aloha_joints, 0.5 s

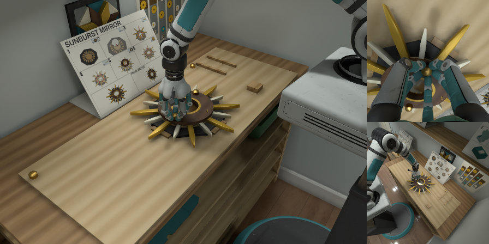R joints -21 49 104 0 27 35, 540 185 66, 0 0 -100, 97 -25 0, 22, tips 0 -21 146, 17 -6 147, 11 12 148, -11 15 147, -20 -5 147. Torso joints 788. Base. Camera -102 817 743, 54 -57 -62, -72 -69 1
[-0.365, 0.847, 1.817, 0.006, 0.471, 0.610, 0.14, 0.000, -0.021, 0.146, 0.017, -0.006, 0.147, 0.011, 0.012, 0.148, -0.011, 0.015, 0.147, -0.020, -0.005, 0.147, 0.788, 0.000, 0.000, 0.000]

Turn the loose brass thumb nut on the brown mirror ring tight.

[-0.365, 0.853, 1.813, 0.000, 0.475, 1.293, 0.02, 0.000, 0.001, 0.133, -0.010, 0.005, 0.126, -0.010, -0.008, 0.126, 0.005, -0.010, 0.127, 0.012, -0.004, 0.126, 0.788, 0.000, 0.000, -0.001]
